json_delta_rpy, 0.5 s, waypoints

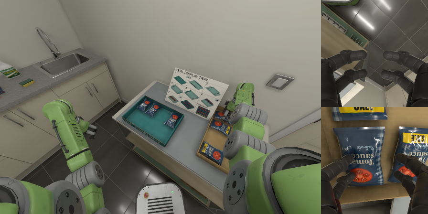R 544 -555 56, -11 8 -99, -79 60 13, 73, tips 18 -45 147, 18 45 147, -18 45 147, -18 -45 147. L 436 393 135, 0 0 -100, 0 100 0, 24, tips 19 20 131, 18 -20 131, -18 -20 131, -18 19 130. Base. Camera 112 -9 738, 64 -6 -76, -9 -100 0

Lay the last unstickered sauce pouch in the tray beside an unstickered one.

{"right": {"position": {"x": -14.7, "y": 10.8, "z": -6.2}, "rotation": {"roll": -0.2, "pitch": -0.3, "yaw": 0.0}, "thumb": {"thumb_x": 0.0, "thumb_y": -0.6, "thumb_z": 0.0}, "index": {"index_x": 0.0, "index_y": -1.1, "index_z": 0.0}, "middle": {"middle_x": 0.0, "middle_y": 0.1, "middle_z": 0.0}, "ring": {"ring_x": 0.0, "ring_y": 1.0, "ring_z": -0.2}}, "left": {"position": {"x": -0.6, "y": 0.6, "z": 0.1}, "rotation": {"roll": -0.1, "pitch": 0.2, "yaw": -0.1}, "grip": 0.18, "thumb": {"thumb_x": 0.0, "thumb_y": -0.1, "thumb_z": 0.0}, "index": {"index_x": 0.0, "index_y": -0.2, "index_z": 0.1}, "middle": {"middle_x": 0.0, "middle_y": 1.1, "middle_z": -0.5}, "ring": {"ring_x": 0.0, "ring_y": 0.2, "ring_z": 0.7}}, "base": {"forward": 0.1, "left": 0.2, "turn_left": 0.0}}
